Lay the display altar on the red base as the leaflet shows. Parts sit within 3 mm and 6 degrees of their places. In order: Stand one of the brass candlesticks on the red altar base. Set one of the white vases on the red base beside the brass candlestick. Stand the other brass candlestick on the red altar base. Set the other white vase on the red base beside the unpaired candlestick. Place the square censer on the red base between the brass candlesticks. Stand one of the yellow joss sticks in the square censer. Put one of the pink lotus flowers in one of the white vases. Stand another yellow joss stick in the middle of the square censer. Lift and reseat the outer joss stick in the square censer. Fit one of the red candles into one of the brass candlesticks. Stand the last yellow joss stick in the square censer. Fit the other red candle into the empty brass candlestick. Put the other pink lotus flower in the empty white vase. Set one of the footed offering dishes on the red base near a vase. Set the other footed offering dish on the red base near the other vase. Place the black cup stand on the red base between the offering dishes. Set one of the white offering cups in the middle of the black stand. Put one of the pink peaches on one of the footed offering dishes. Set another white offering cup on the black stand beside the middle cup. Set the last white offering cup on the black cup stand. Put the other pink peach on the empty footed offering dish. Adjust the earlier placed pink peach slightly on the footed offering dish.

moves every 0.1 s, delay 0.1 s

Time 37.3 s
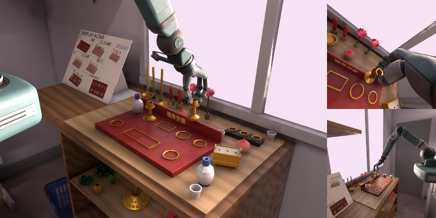C525 R526588460501600501581499558017t515529624i524561626m506562625e465462412

R484526488
R493523495
R498516499
R500510500
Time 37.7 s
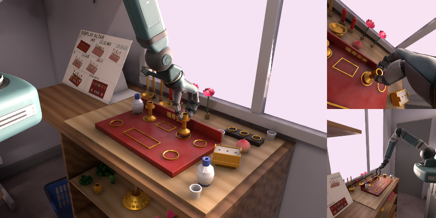C525 R521598457500600500581500558017t515529624i524561626m506562625e468466414

R500505500
R500503500
R500501500
hold
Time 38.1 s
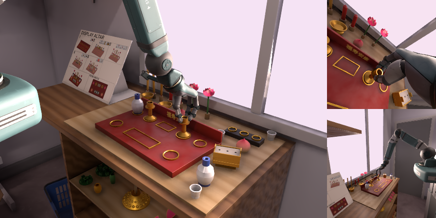C525 R521599457500600500581500558017t515529624i524561626m506561625e469467414

hold
Rt502509498i499494498m500497499
Rt501503500i500498500m500499500
Rt500499500i500501500m500501500
Rt500497500i500503500m500503500
Rt500495500i500505500m500505500
Rt500492499i499511499m500509500
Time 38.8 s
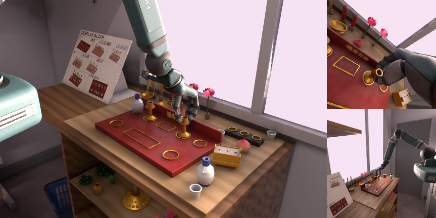C525 R521599457500600500581500558024t515526625i524565626m506565625e469467414

Rt500495499i499508499
Rt500498500
R500499499
R500492497t501501500
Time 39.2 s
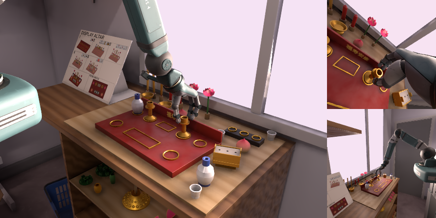C525 R521599457500600500581500558036t514521624i523572625m506572625e469467414

R501484492500502500500
R504482478500504500500
R507484464500507500500
R508492456500509500500i500499500
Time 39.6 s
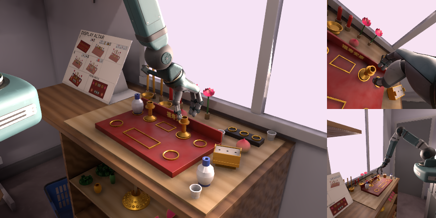C525 R523592448500600500585500553035t515522624i523572625m506572625e467461408

R509499453500510500500
R510502451500510500500
R509503451499510500500
R509504450499511500500
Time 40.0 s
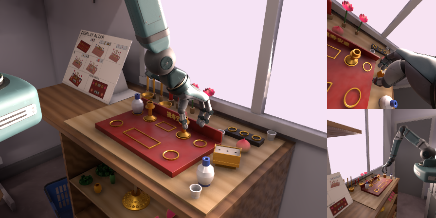C525 R526593428500600500592500540035t515522624i523572625m506572625e470459399

R510504451500511500500
R509504453500511500500
R508505456499510500500
R506505466499507500500
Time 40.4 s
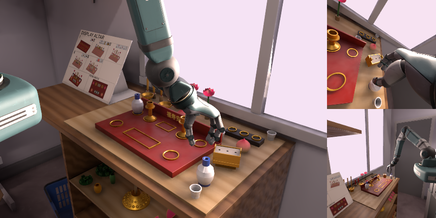C525 R530595408500600501597500524035t515522624i523572625m506572625e474459389

R504505478499505500500
R502504488
hold
hold
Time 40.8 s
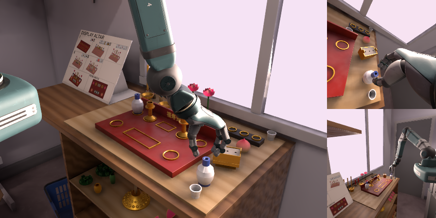C525 R531596402500600500598500520035t515522624i523572625m506572625e475460386

hold
R501506500
R502513500t500504500i500497500m500496500
R502515500
R501512500t500499500i500501500m500501500
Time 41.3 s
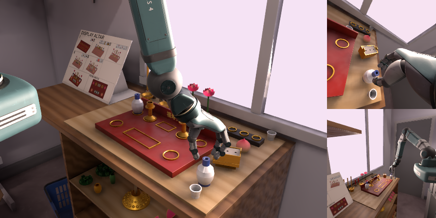C525 R531600402500600500598500520031t515524624i523570625m506570625e478464387

R500506500t500504500i500499500m500499500
R499502500t500501500i500498500
Rt500503500i500499500
Rt500503500i500497500m500496500
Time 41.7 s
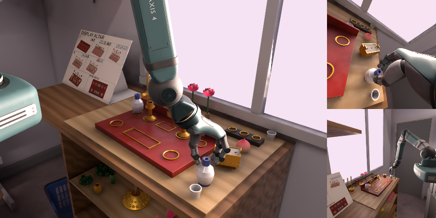C525 R531602402500600500598500520027t515526624i523568625m506568625e479465387

Rt500504500i500497500m500496500
Rt500504500i500497500m500496500
Rt500504500i500497500m500496500
Ri500497500m500496500
